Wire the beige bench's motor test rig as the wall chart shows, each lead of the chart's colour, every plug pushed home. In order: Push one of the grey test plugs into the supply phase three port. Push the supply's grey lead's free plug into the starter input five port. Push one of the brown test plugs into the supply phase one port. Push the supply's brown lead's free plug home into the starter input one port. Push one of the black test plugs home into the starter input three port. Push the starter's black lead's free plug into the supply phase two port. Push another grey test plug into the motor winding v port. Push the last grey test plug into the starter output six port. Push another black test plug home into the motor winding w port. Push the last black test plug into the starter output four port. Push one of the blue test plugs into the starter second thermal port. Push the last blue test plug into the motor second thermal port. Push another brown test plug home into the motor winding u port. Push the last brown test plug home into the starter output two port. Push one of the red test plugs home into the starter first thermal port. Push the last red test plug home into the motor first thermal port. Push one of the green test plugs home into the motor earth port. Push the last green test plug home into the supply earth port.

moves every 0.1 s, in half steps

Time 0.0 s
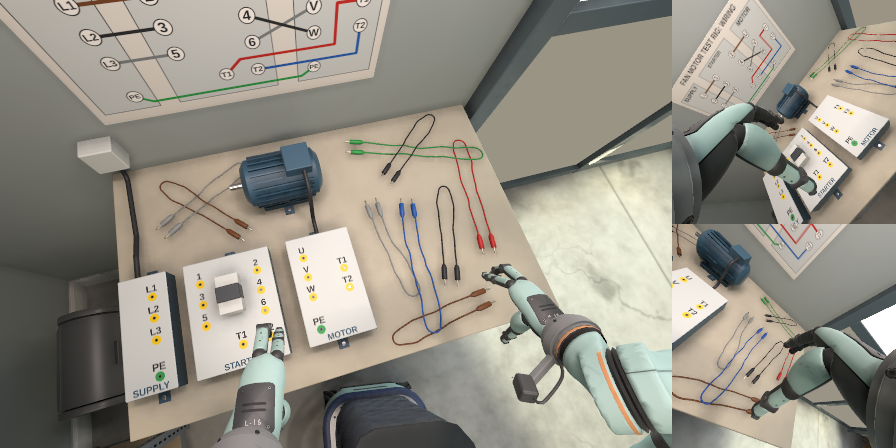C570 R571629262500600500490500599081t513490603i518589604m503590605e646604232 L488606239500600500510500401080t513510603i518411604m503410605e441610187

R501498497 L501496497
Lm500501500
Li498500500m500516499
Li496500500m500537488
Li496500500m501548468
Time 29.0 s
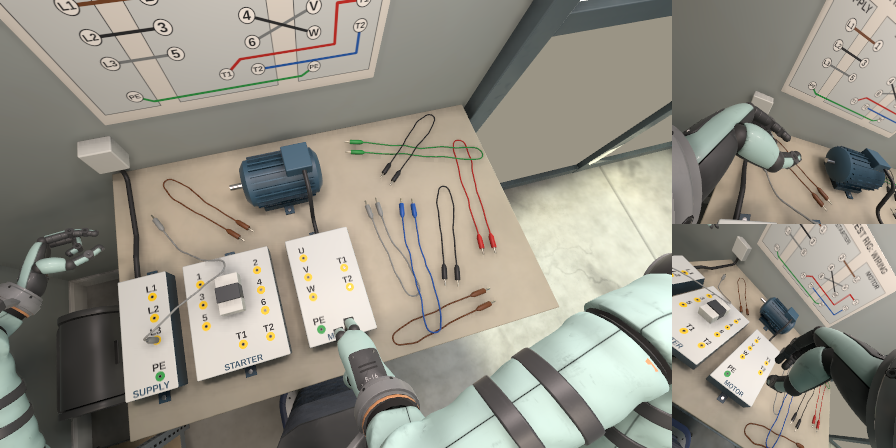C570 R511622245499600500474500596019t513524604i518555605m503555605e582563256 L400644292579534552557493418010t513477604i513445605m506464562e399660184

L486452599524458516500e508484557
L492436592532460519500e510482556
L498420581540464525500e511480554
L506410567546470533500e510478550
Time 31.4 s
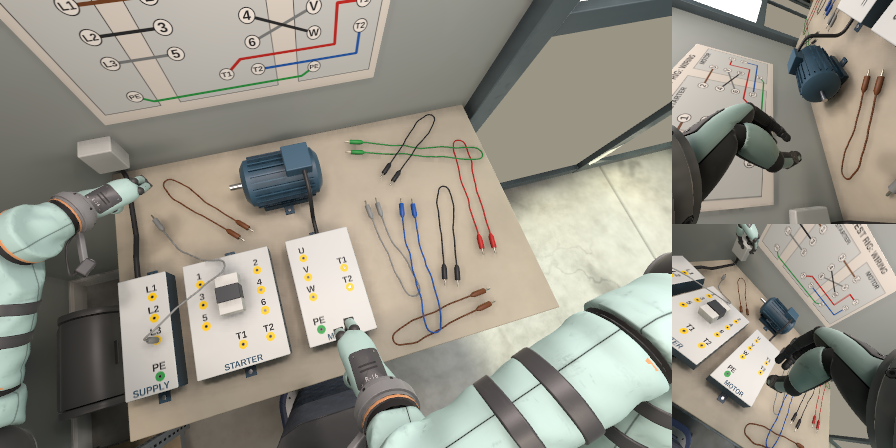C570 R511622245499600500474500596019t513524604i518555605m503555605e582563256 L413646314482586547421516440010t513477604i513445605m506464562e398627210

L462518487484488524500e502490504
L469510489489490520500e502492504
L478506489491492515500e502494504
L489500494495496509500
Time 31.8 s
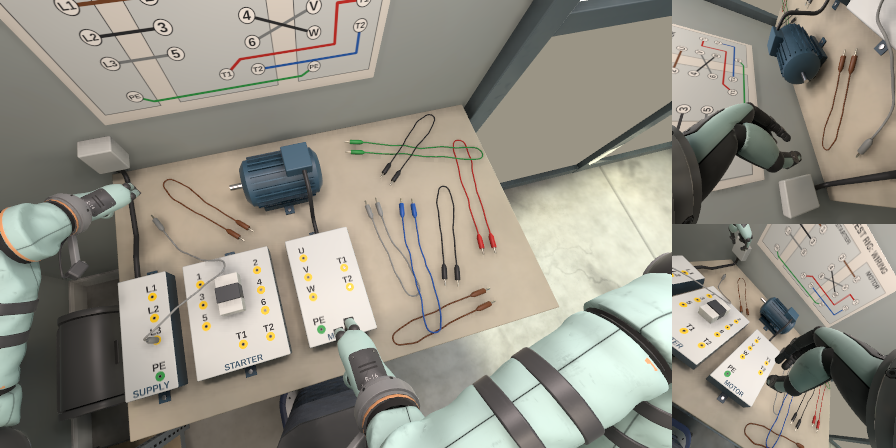C570 R511622245499600500474500596019t513524604i518555605m503555605e582563256 L406650311468587538425501434010t513477604i513445605m506464562e398625210

L497498497
hold
hold
L504526498
L504558498
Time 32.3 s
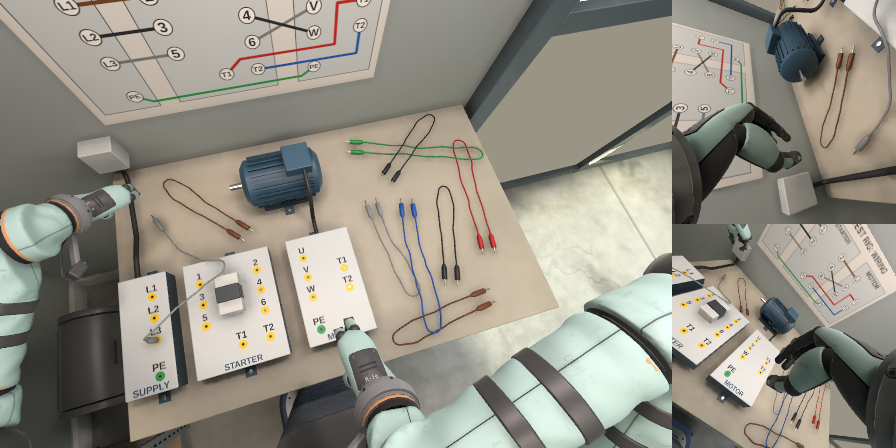C570 R511622245499600500474500596019t513524604i518555605m503555605e582563256 L405652311467587537425500434010t513477604i513445605m506464562e398626210

L503578497
L503588497
L504584498
L503576497
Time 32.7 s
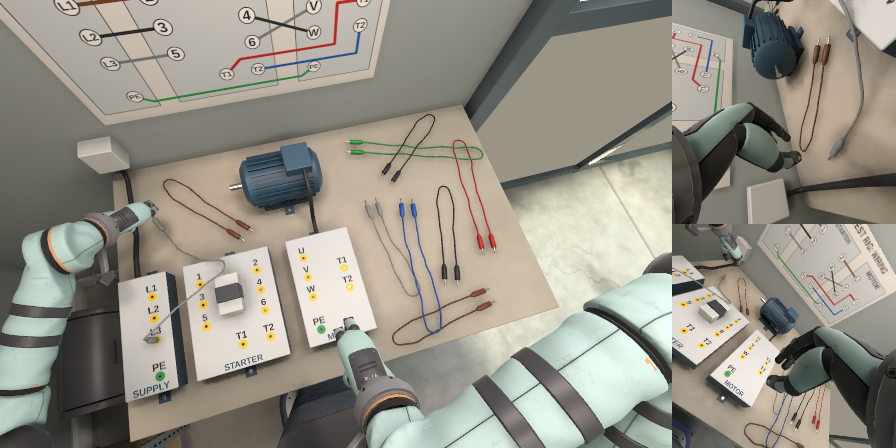C570 R511622245499600500474500596019t513524604i518555605m503555605e582563256 L405671311467587538425500434010t513477604i513445605m506464562e399636209

L503564497
L504552498
L504544498
L501534497
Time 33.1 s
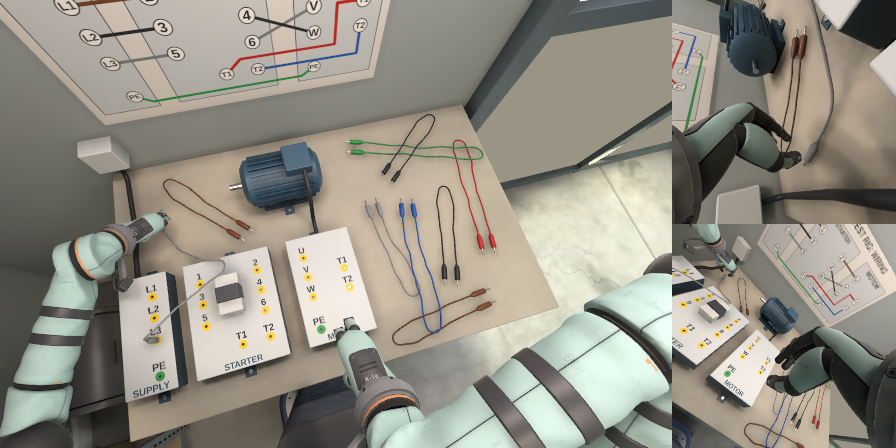C570 R511622245499600500474500596019t513524604i518555605m503555605e582563256 L406685311467587538425500434010t513477604i513445605m506464562e401643208

L504516498
hold
L501496497
hold
hold
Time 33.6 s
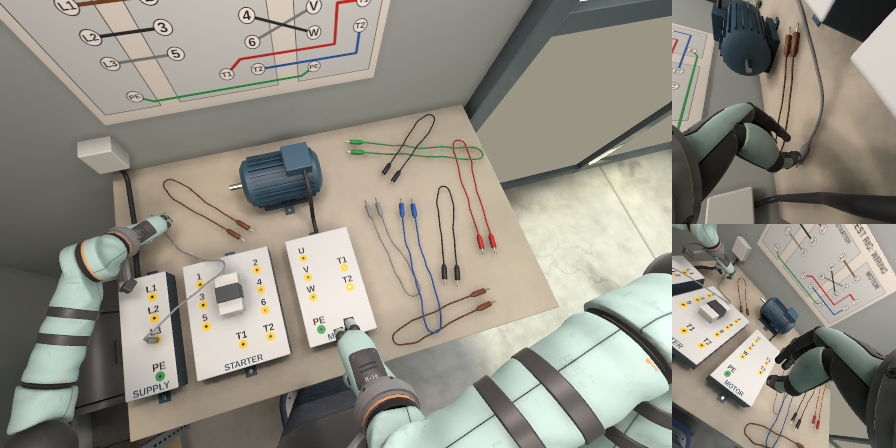C570 R511622245499600500474500596019t513524604i518555605m503555605e582563256 L406687311467587538425500434010t513477604i513445605m506464562e401644208

hold
L499508503
L496518506500498500500
L496518506
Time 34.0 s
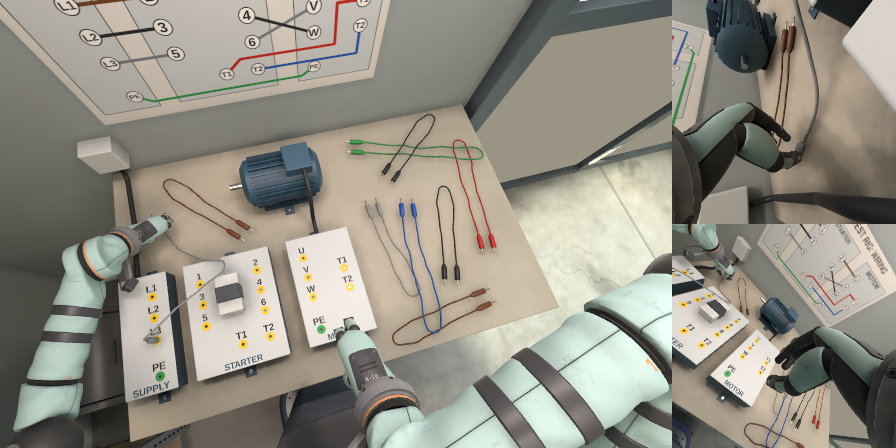C570 R511622245499600500474500596019t513524604i518555605m503555605e582563256 L405690312467587537425500434010t513477604i513445605m506464562e402645209

L496514506
L497512503
L501508502
L500502500
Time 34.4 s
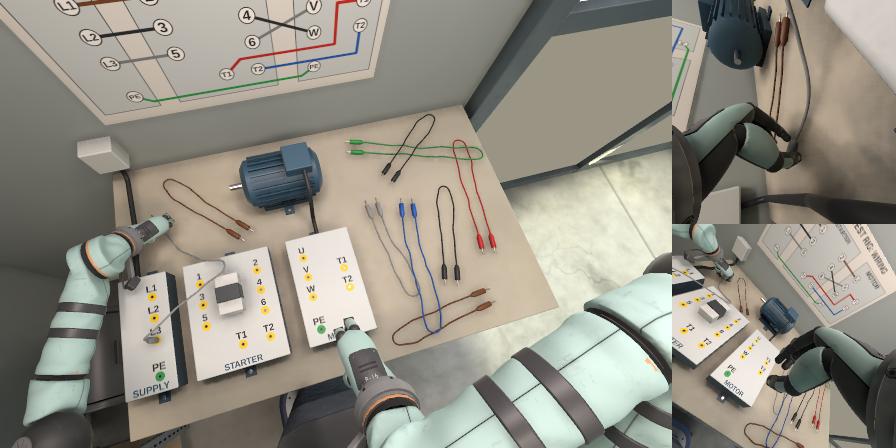C570 R511622245499600500474500596019t513524604i518555605m503555605e582563256 L404693313467587537425500434009t513477604i513445605m506464562e404647211

L502498499
hold
Lt500498500i500502500
Lt500496500i500505500
hold
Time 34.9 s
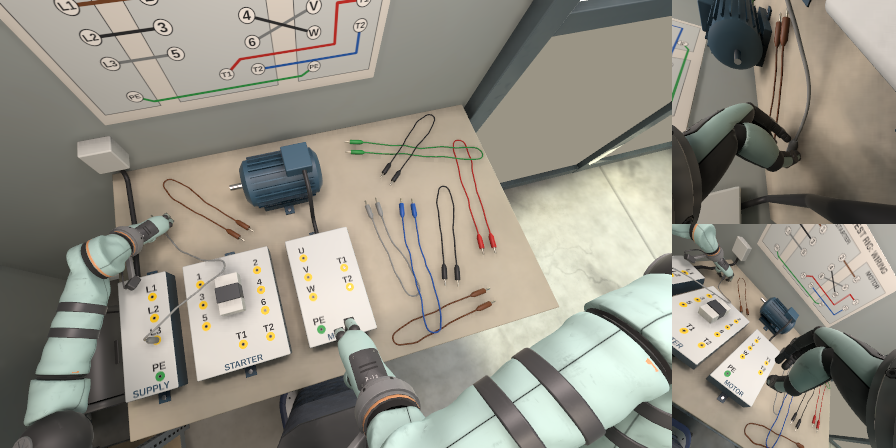C570 R511622245499600500474500596019t513524604i518555605m503555605e582563256 L404693313467587537425500434006t513475604i513447606m506464562e404647211

Lt500496500i500506500
Lt500496500i501506500
Li501507499
Lt500500499i501504499
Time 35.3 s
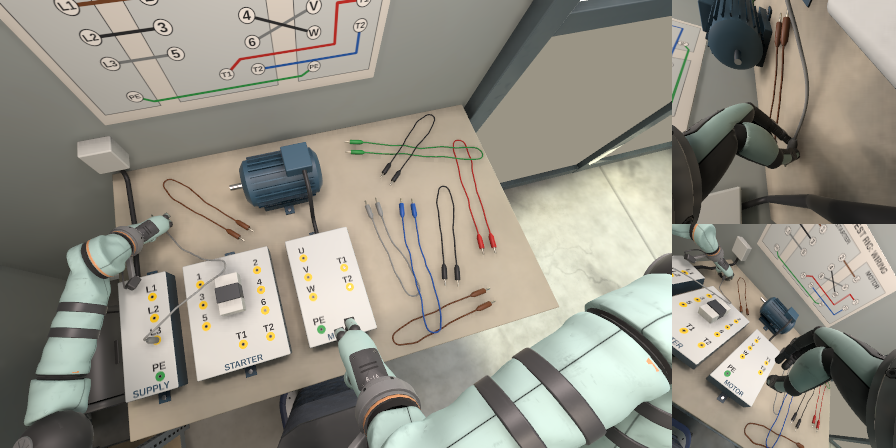C570 R511622245499600500474500596019t513524604i518555605m503555605e582563256 L404693313467587537425500434003t513472605i513450606m506464562e404647211

Lt501489496i502513495m500500499
Lt502478491i504523489m500500497
Lt504472487i506528485
Lm500500497
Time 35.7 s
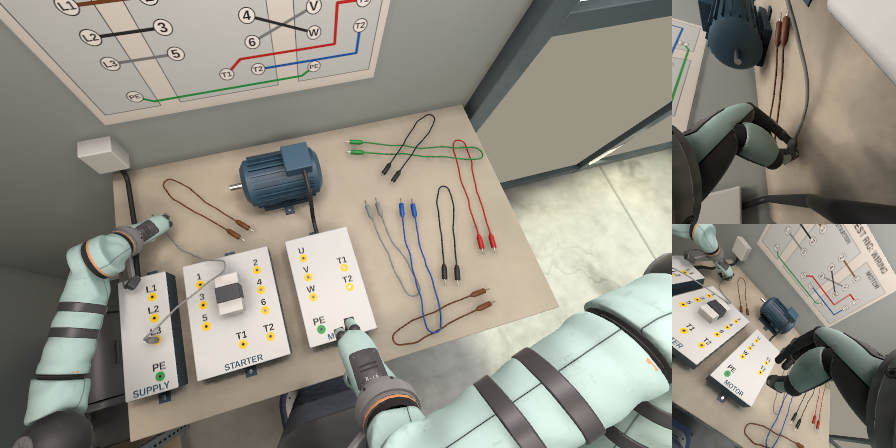C570 R511622245499600500474500596019t513524604i518555605m503555605e582563256 L404693314467587537425500434000t513471604i514452605m506463560e404647211

Lm500500497
hold
Li506528485m500500497
hold
hold
Lm500500498
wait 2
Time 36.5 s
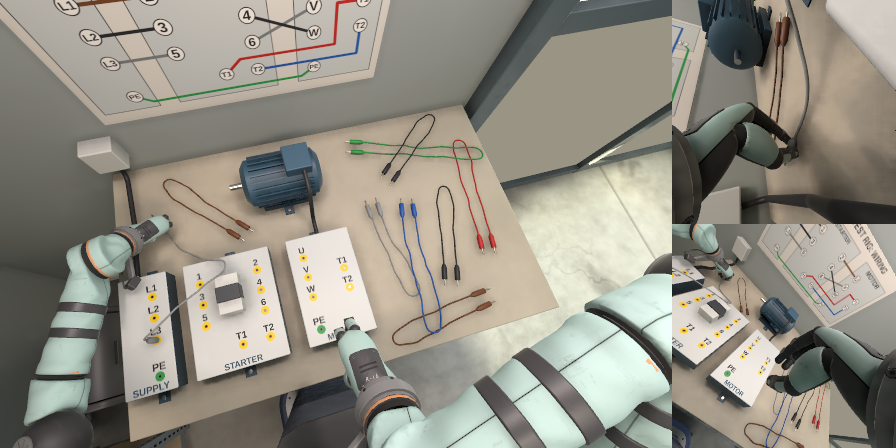C570 R511622245499600500474500596019t513524604i518555605m503555605e582563256 L404693313467587537425500434000t513470604i513452606m506463555e404647211

L501486497m500499498
L501474497
L501462497t503480492i504522490
L503454497497500499500t502488496i502514494m500499499
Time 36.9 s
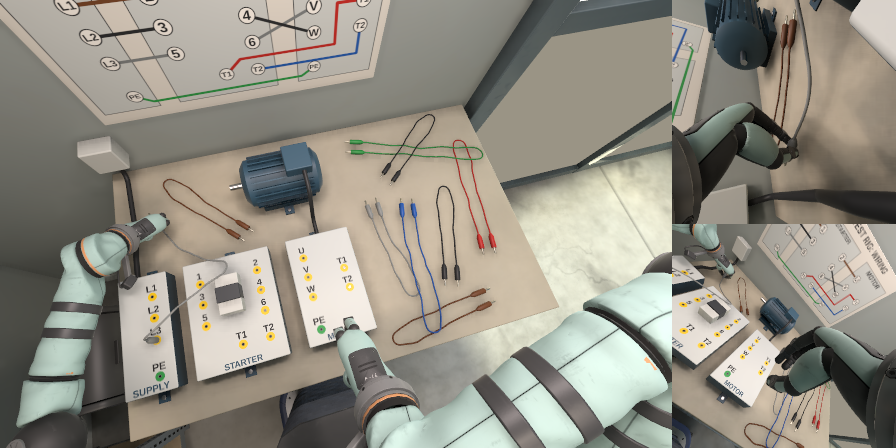C570 R511622245499600500474500596019t513524604i518555605m503555605e582563256 L403689313467587537425500434001t513470604i513452606m506462553e403645210

L506442493491502493500i502514495
L509432490483502485500t502488496
L515422485476504479500i502513495
L517414478470504475500t502485494i503516493m500501500
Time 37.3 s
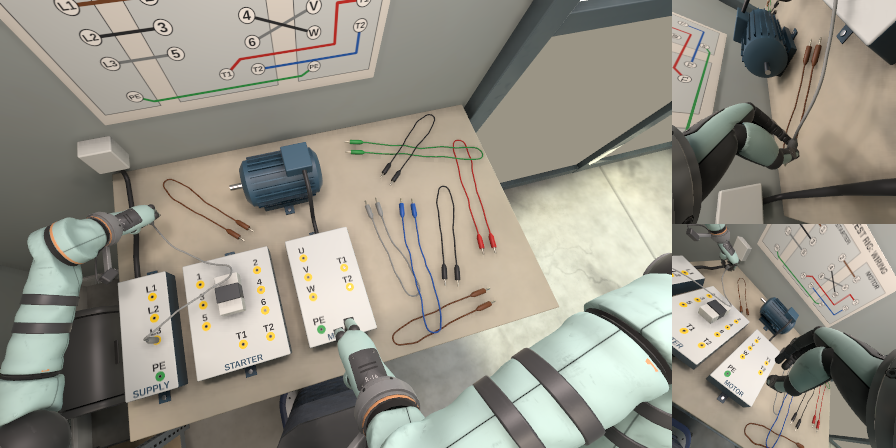C570 R511622245499600500474500596019t513524604i518555605m503555605e582563256 L405675311477593527424500435002t513471604i513452606m506461552e402636213

L520410470465506473500t503482493i504519491
L526416463464506471500t503479491i504521490
L533428454462506470500t504476489i505523488
L539444443459506469500t503473488i505525487
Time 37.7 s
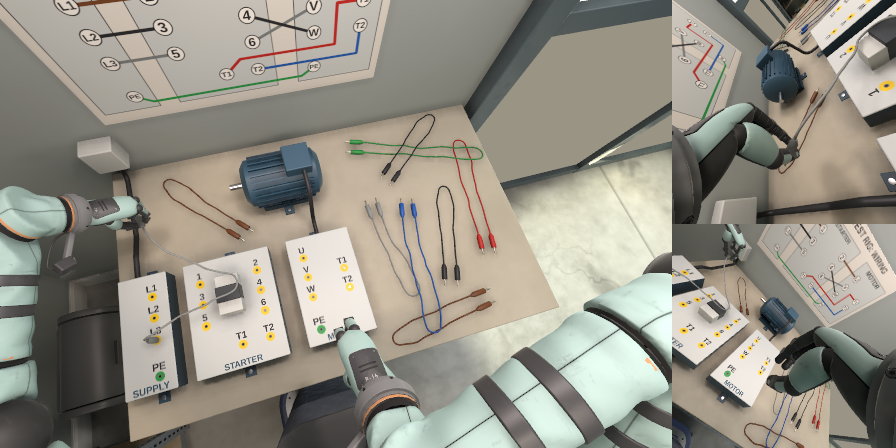C570 R511622245499600500474500596019t513524604i518555605m503555605e582563256 L411658303498600501421500438001t513471604i513452605m506462552e404623219

L543460437459504469500t504473487i506527485
L546474432460506471500
L548488428460506471500
L550498428458506472500
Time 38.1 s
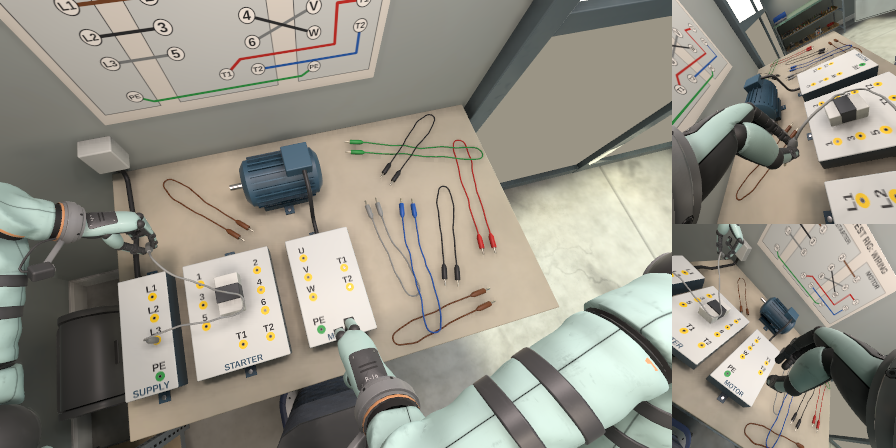C570 R511622245499600500474500596019t513524604i518555605m503555605e582563256 L421652287520594472419500442001t513471604i513452605m506462552e402621217

L550502428458506472500
L552504427458506472500
L553508424458506472500
L553514422459506474500
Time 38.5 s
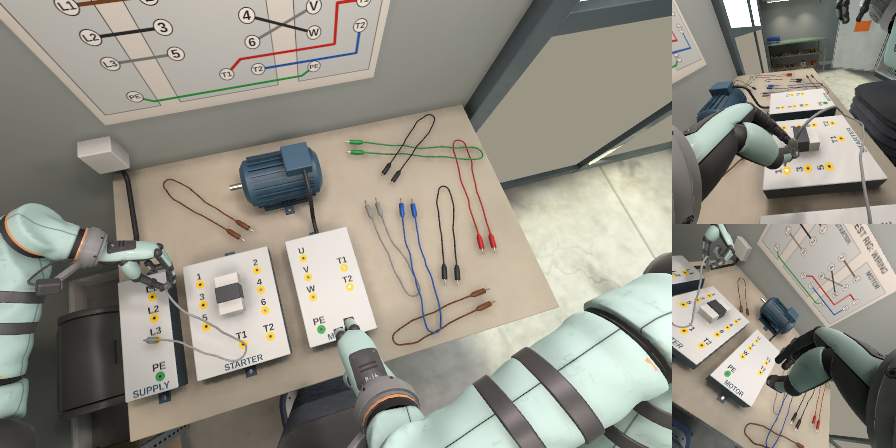C570 R511622245499600500474500596019t513524604i518555605m503555605e582563256 L433653271536575444416499445001t513471604i513452605m506462552e399626211

L548526428462504477500
L542540440466504479500
L529552460473504483500
L516556481480502489500t503476489i505524488
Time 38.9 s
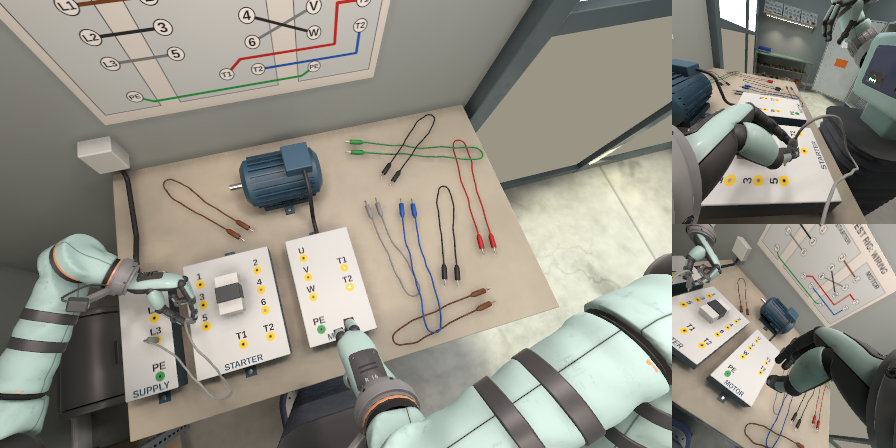C570 R511622244499600500474500596019t513524604i518555605m503555605e582563256 L441661258544553427414500448001t513471604i513452605m506462552e397636206

L508552493489500494500t502483494i503517493
L505542496t502482493i503518492
L503522497t502484494i503517493
Lt502487495i500515494
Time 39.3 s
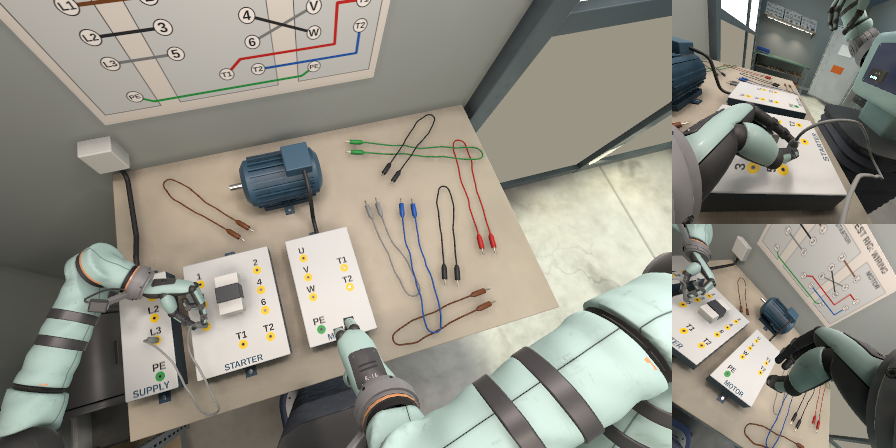C570 R511622245499600500474500596019t513524604i518555605m503555605e582563256 L442670257545548424414500448000t512470604i518452606m506462552e399640207

Lt504488496i498514494
hold
Lt506488496i500513494
hold
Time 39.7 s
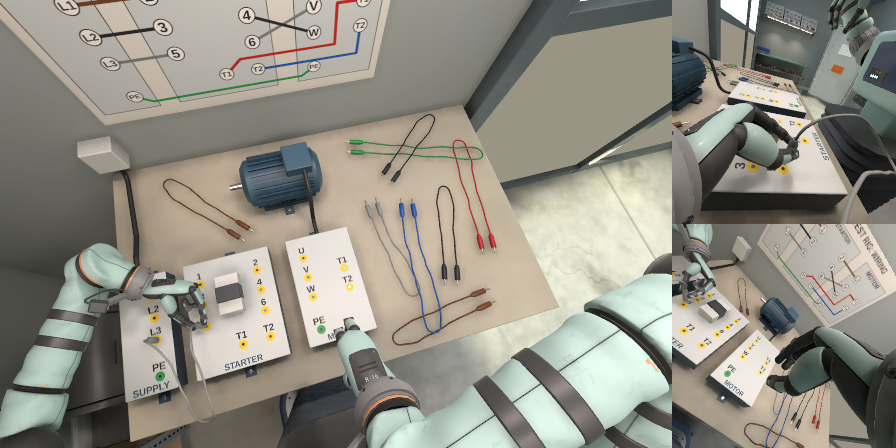C570 R511622245499600500474500596019t513524604i518555605m503555605e582563256 L442670257545548425414500448002t513472604i514452606m506462552e399640207

hold
Li502512496
hold
hold
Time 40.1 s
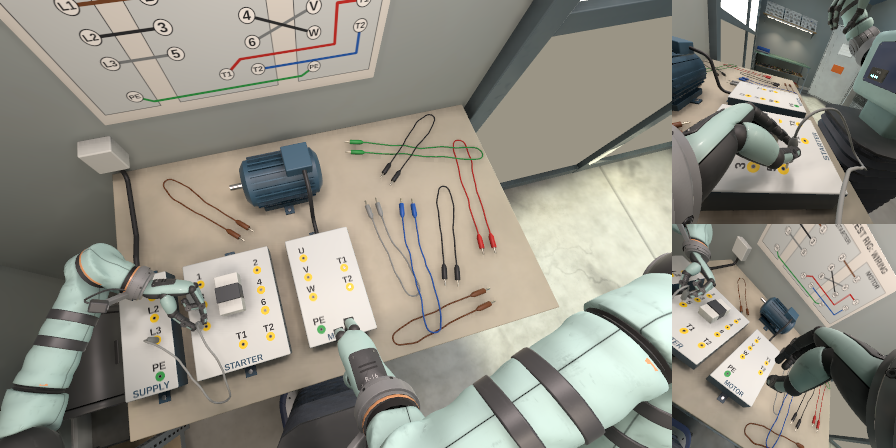C570 R511622245499600500474500596019t513524604i518555605m503555605e582563256 L442670257545548425414500448002t515471604i513452605m506462552e399640207

hold
hold
Lt500487496i502513495
hold
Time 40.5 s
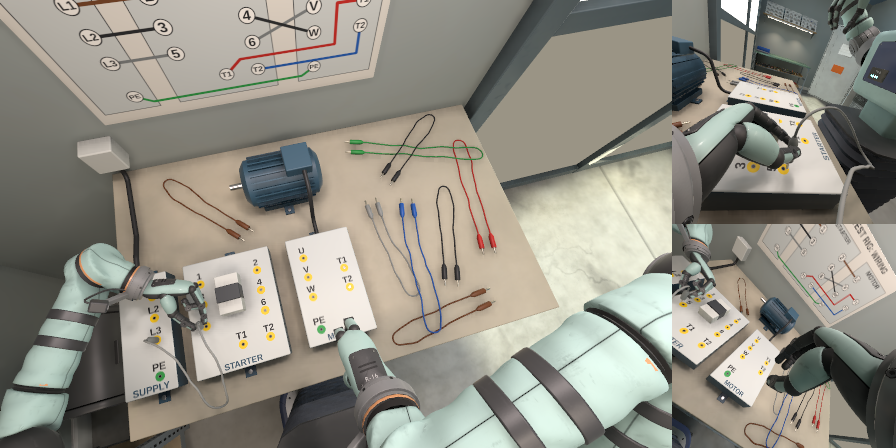C570 R511622245499600500474500596019t513524604i518555605m503555605e582563256 L442670257545548425414499448001t516471604i513452606m506462552e399640207

hold
hold
hold
L503498497506500493500e504512498
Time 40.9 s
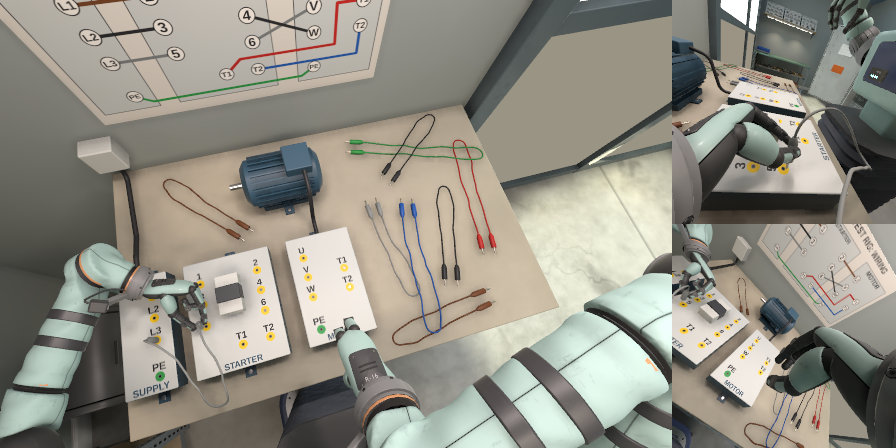C570 R511622245499600500474500596019t513524604i518555605m503555605e582563256 L442670257545548425414500448001t515471604i513452606m506462552e399640207

L501498497514500488500
L500498496515500485500
L500500496514500486500t499487496
L501498497510500492500
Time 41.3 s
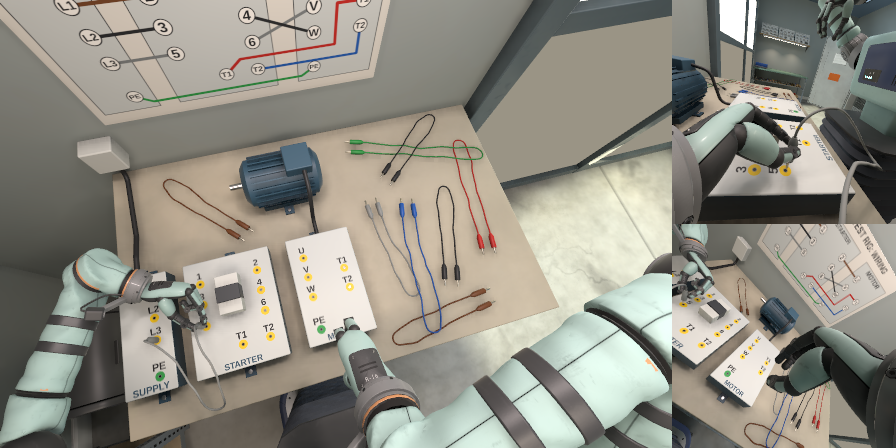C570 R511622244499600500474500596019t513524604i518555605m503555605e582563256 L441670257550551430415514449001t515471604i513452606m506462552e399643205

L504496498503500497500
hold
hold
hold
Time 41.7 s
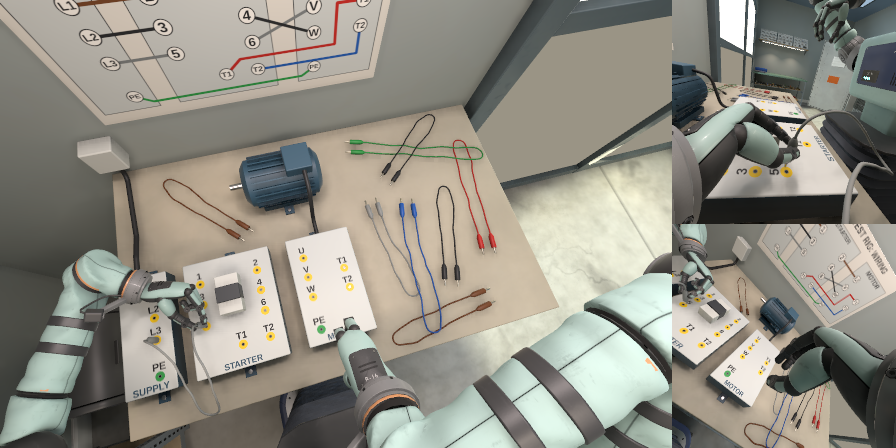C570 R511622245499600500474500596019t513524604i518555605m503555605e582563256 L442670257551551431415516449002t514471604i513452606m506462552e399644205

hold
L501498497499500503500
L503496497492500507500
L504496498487500512500
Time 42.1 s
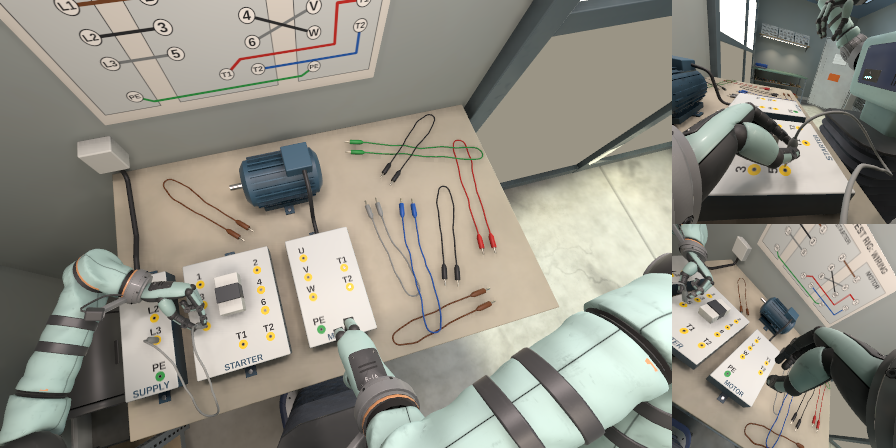C570 R511622245499600500474500596019t513524604i518555605m503555605e582563256 L442670256549550428415511449002t513471604i513452606m506462552e399643205

L502496499491500510500
hold
hold
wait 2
L505498496
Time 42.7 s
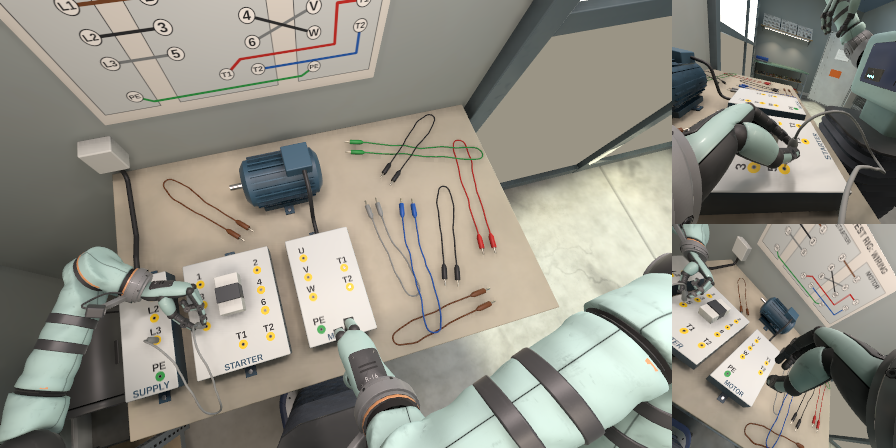C570 R511622245499600500474500596019t513524604i518555605m503555605e582563256 L441670256548549427414507449002t513471604i513452606m506462552e399642206

L508498494
L507500495
L504502498
L500504500
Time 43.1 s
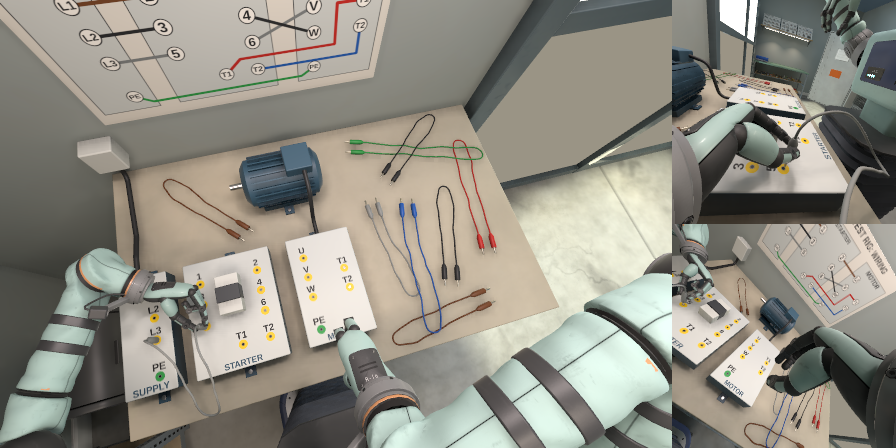C570 R511622245499600500474500596019t513524604i518555605m503555605e582563256 L442671256548549427414507449002t513471604i513452606m506462552e399643205

L498504501
L498504501
L502502499
hold
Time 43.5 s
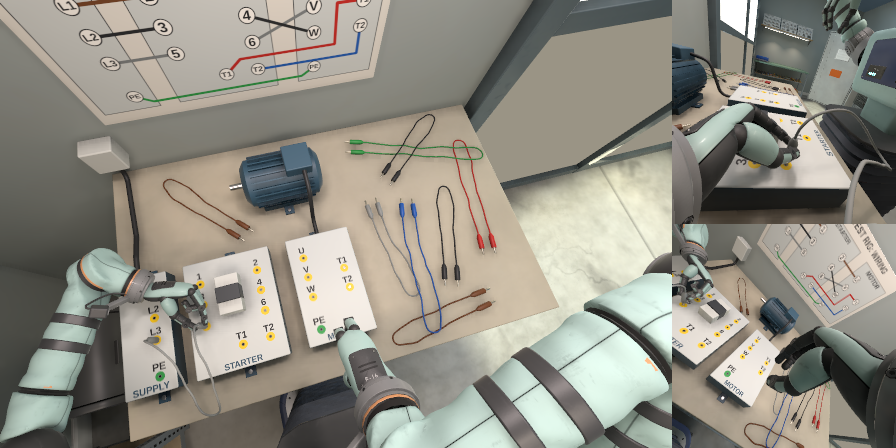C570 R511622245499600500474500596019t513524604i518555605m503555605e582563256 L441673256548549427414507449002t513471604i513452606m506462552e399643206

hold
hold
hold
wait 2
L504498498
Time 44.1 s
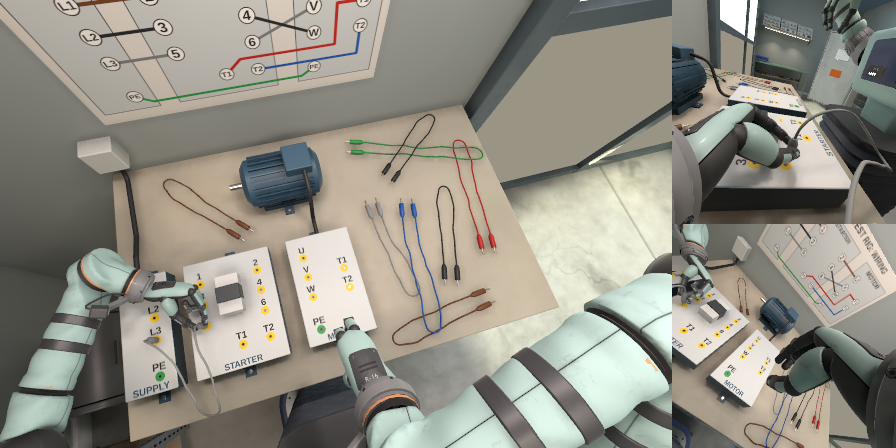C570 R511622245499600500474500596019t513524604i518555605m503555605e582563256 L441673256548549427414507449002t513471604i513452606m506462552e399643206

L504502498
L503504497
L501504497t500485494i503515494
Lt500483493i503517493
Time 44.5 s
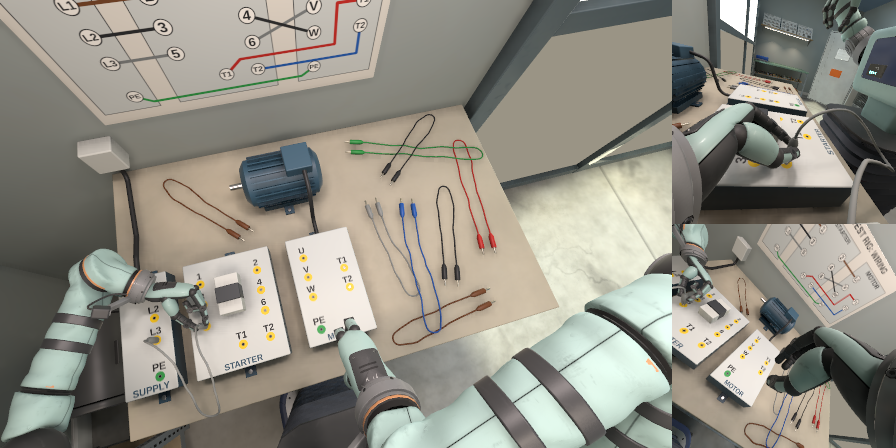C570 R511622244499600500474500596019t513524604i518555605m503555605e582563256 L441674256548549427414507449001t514471604i514452606m506462552e400643206

Lt501480491i504520491
Lt501478490i504523489
Lt502475488i505525487
Lt502473487i506528485
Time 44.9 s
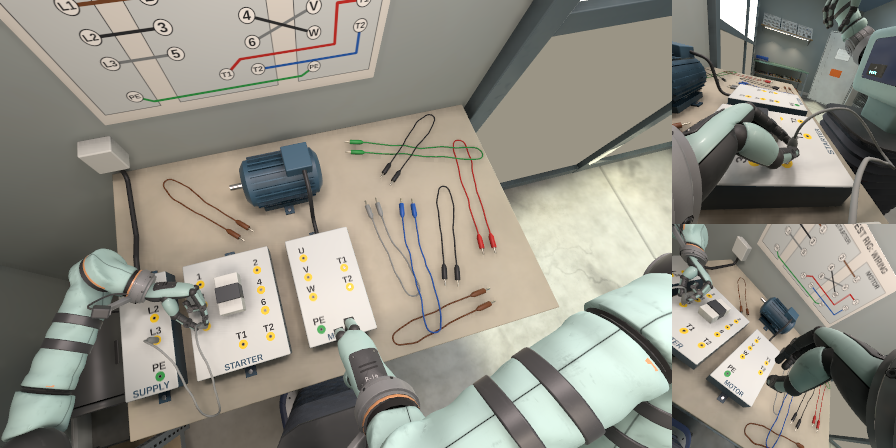C570 R511622245499600500474500596019t513524604i518555605m503555605e582563256 L441674256548549427414507449001t514470604i513452606m506462552e400643206

hold
hold
L504504498t504466480i508535477
L504508498t504464478i508536475
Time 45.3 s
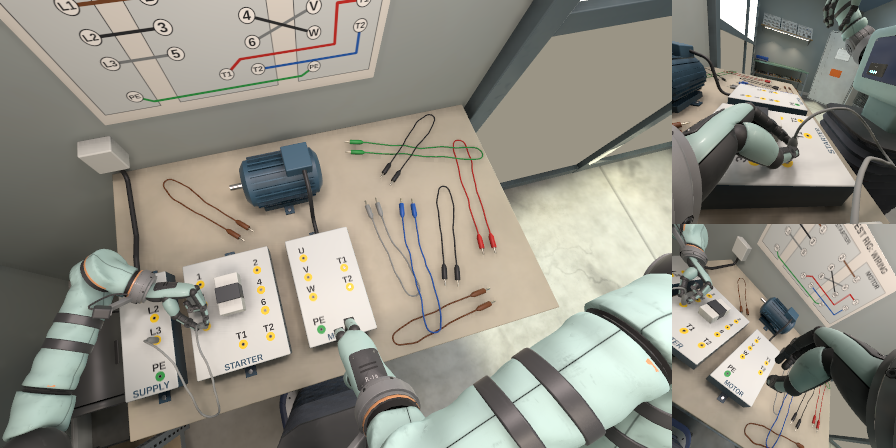C570 R511622244499600500474500596019t513524604i518555605m503555605e582563256 L442675256548549427414507449000t514470604i513452605m506462552e400644206

L501510497t504464477
L500512496i509537474
L500514496
L501516497
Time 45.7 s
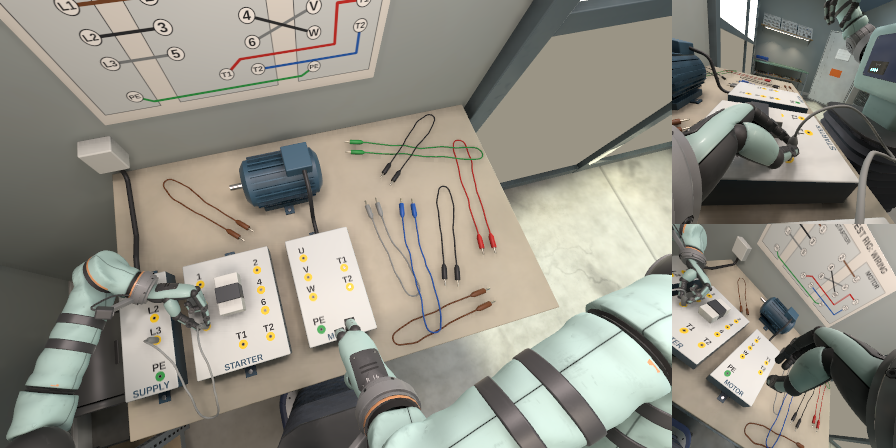C570 R511622244499600500474500596019t513524604i518555605m503555605e582563256 L441676256548549427415507449000t515469603i514452606m506462552e400644206

hold
Lt504465478i509537473
L501506497
R500498500 L501502497
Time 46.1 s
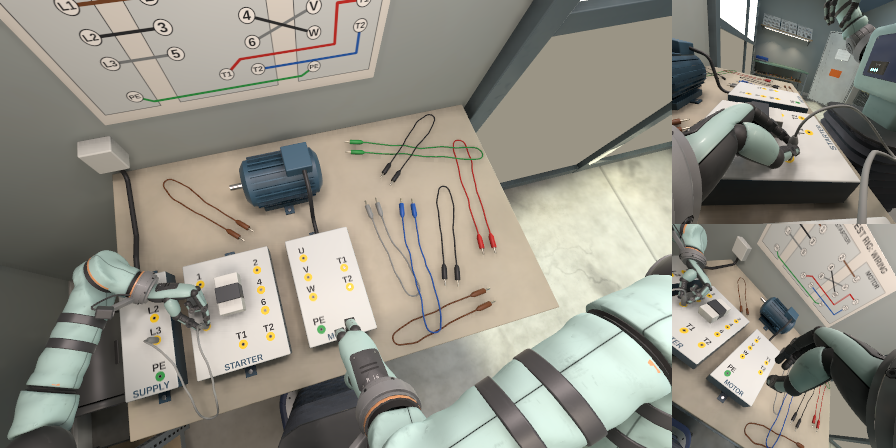C570 R511622244499600500474500596019t513524604i518555605m503555605e582563256 L441676256548549427414507449000t515469603i514452605m506462552e400644207

hold
hold
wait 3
L501500497t501481492i504522490
L500498496t500499500i500501500
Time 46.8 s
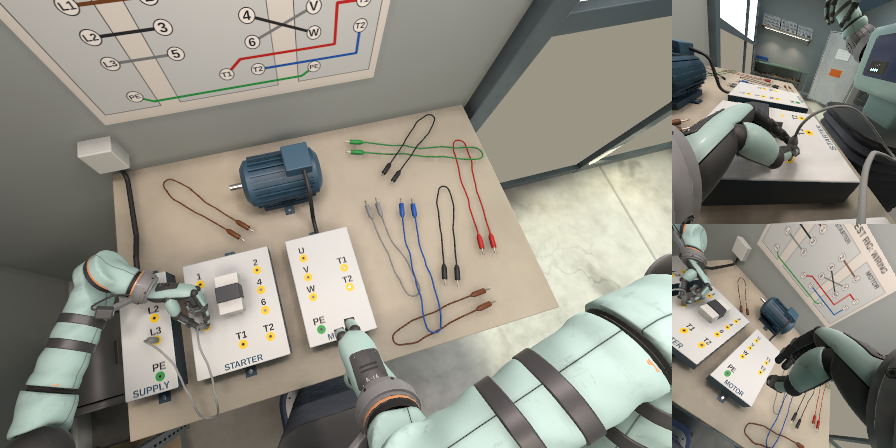C570 R511622244499600500474500596019t513524604i518555605m503555605e582563256 L441676256548549427414507449000t515469603i514452606m506462552e400644206

Lt500501500i500499500
L501500497t500501500i500499500
Lt500502499i500499499
L502494499t500502499i500498499
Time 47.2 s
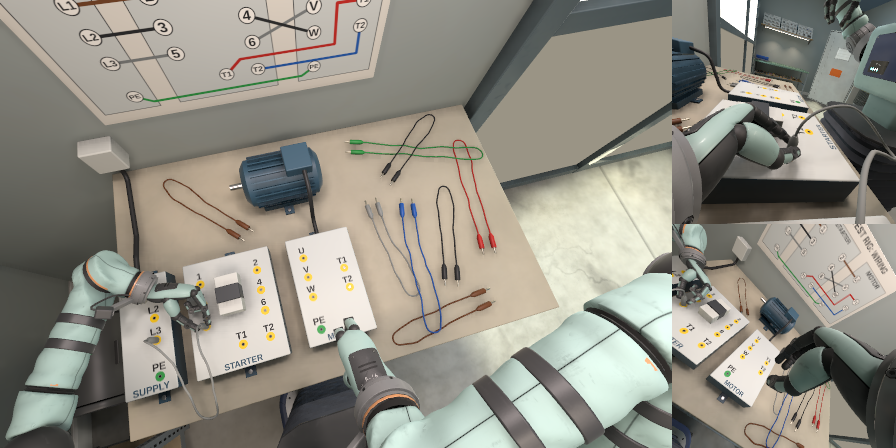C570 R511622245499600500474500596019t513524604i518555605m503555605e582563256 L441677256548549427414507449003t515472604i513449606m506462552e400644206

L495482509t499506500i500495499m500501504
L488468518t498504501m500501503
L486452525i499497500m499501507
L485436528i499500500m499501506
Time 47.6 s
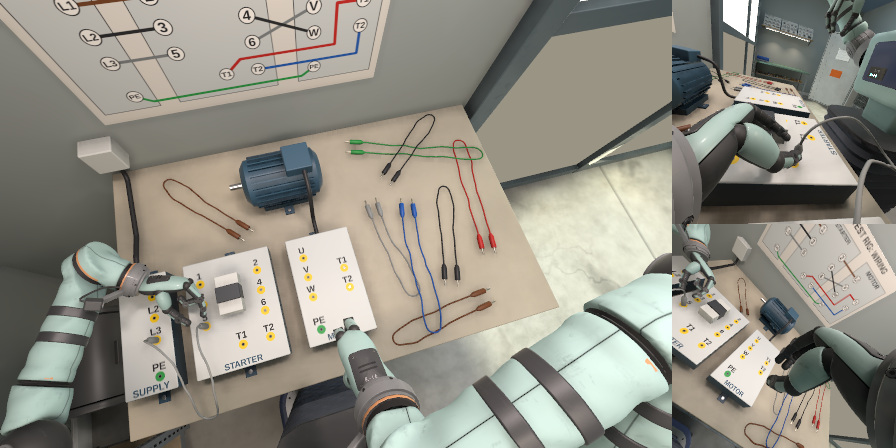C570 R511622245499600500474500596019t513524604i518555605m503555605e582563256 L438670260548549427415507449010t514476604i513444605m506464556e401641210

L489416520m500500505
L496398510i500501500m500499503
L501392502m500500502
L504400498m500500502
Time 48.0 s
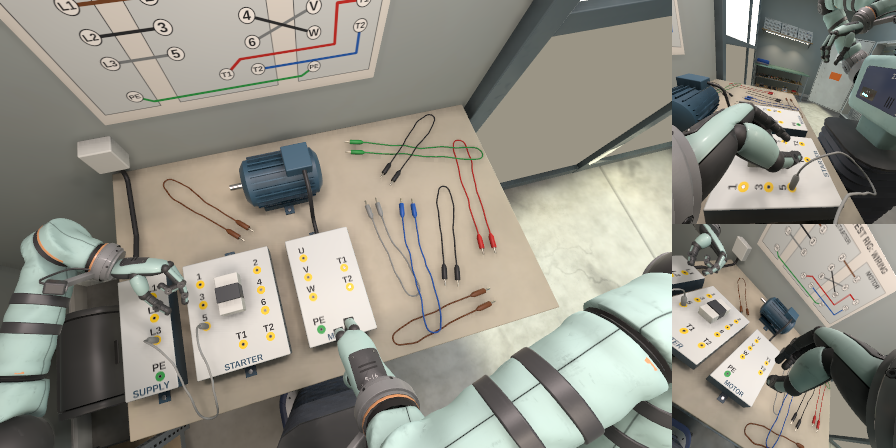C570 R511622245499600500474500596019t513524604i518555605m503555605e582563256 L436650264547550427414507449010t513476604i513444605m505464561e400631212

L504438498m500500501
L504478498
hold
hold
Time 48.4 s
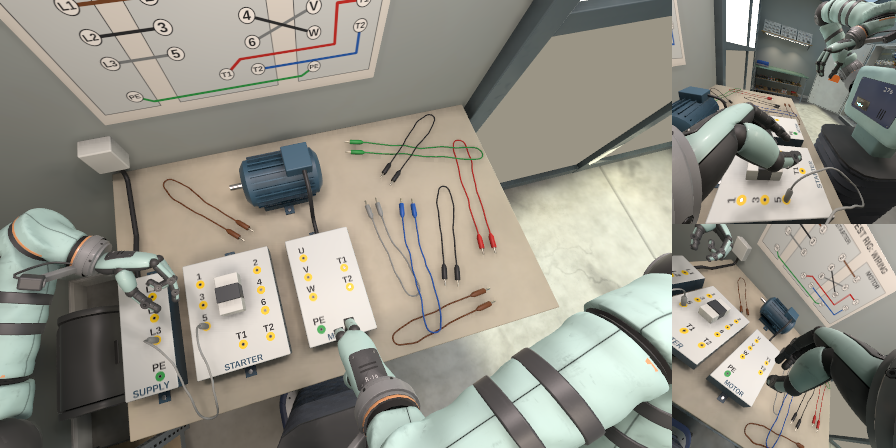C570 R511622245499600500474500596019t513524604i518555605m503555605e582563256 L436642264548549427414507449009t513476604i513445605m505464562e399627212

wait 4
L503498497
hold
hold
L504498498
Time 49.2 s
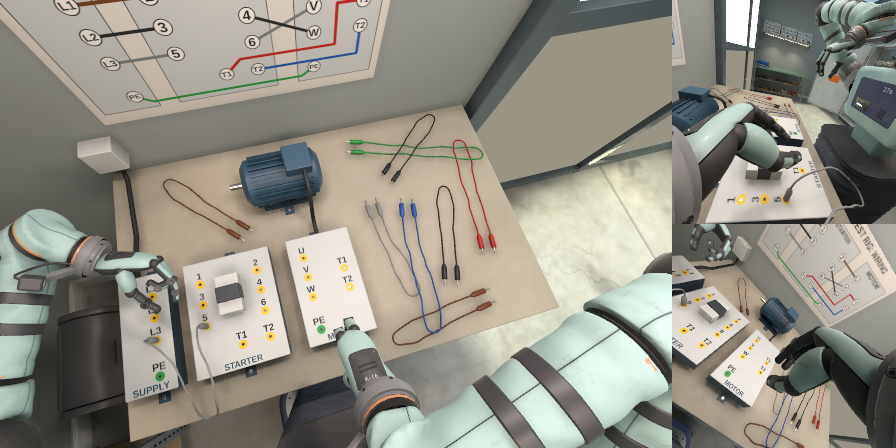C570 R511622245499600500474500596019t513524604i518555605m503555605e582563256 L436642264548549427415507449009t513476604i513445605m505464562e399627212

L507502512502496506500
L515514548509486516500
L524526592518474527500
L531530628526462537500e549482562
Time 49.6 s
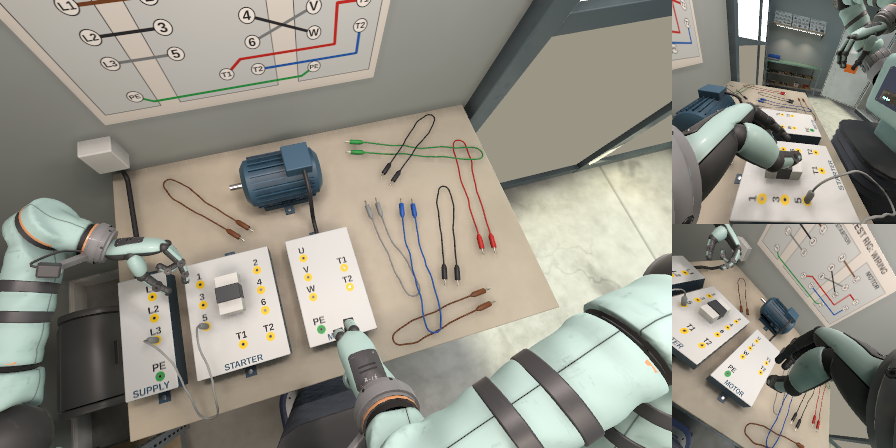C570 R511622244500600500474500596019t513524604i518555605m503555605e582563256 L439646275549559436420501440009t513476604i513445605m505464562e404627218

L528524648532454541500e557470565
L522508649533452538500e559466560
L517494625531458533500e552470548
L509486585524470522500e538480530
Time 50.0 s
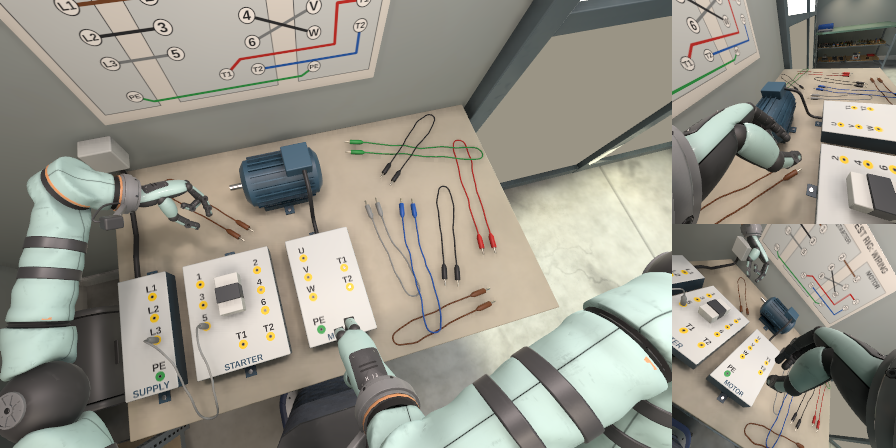C570 R511622245499600500474500596019t513524604i518555605m503555605e582563256 L443651307545583466443497418009t513476604i513445605m505464562e416620231

L503488540515484511500
L502494510
hold
hold
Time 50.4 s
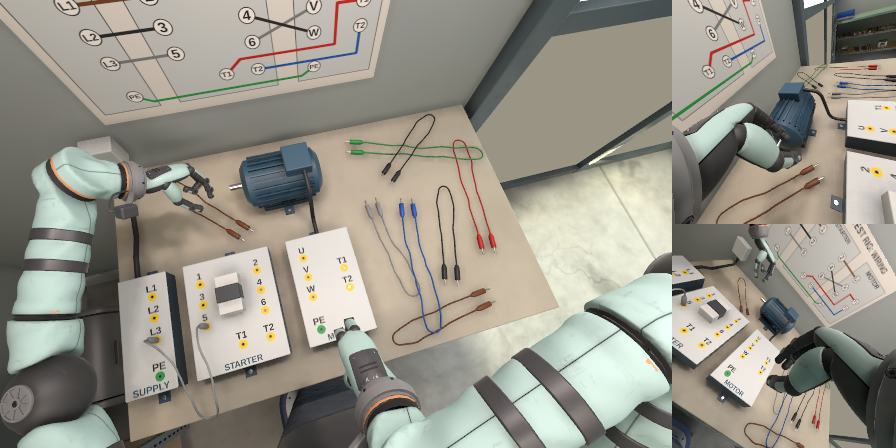C570 R511622244499600500474500596019t513524604i518555605m503555605e582563256 L443650312543587475449500414009t513476604i513445605m505464562e418619232

L501502497
L503526497
L503556497
L501578497
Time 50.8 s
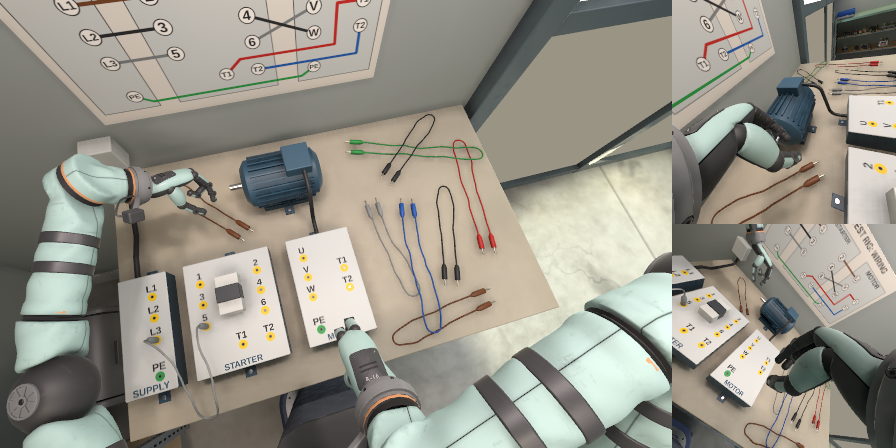C570 R511622245499600500474500596019t513524604i518555605m503555605e582563256 L443656313543587475449500414009t513476604i513445605m505464562e417622232

L501588497
L501584497501498502500
L501576497
L503564497
